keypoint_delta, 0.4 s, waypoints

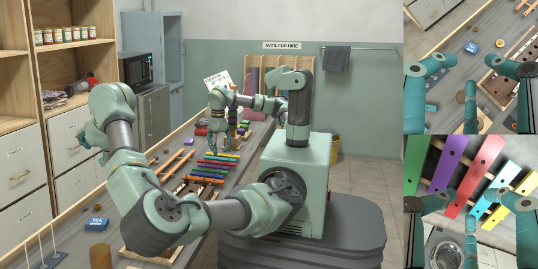R 66 585 1625, -1 100 0, 31 1 95, 44, tips 0 -30 147, 25 15 146, -26 15 147. L -262 338 950, -33 67 67, 63 -37 68, 43, tips 0 30 147, 26 -15 146, -25 -15 147. Base. Camera 665, 0 30 95, 100 1 0

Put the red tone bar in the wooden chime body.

R504558499499500497502499506i501500501m500500501 L500500499503498504498502498t500500500i500499500m500500500 B500500500
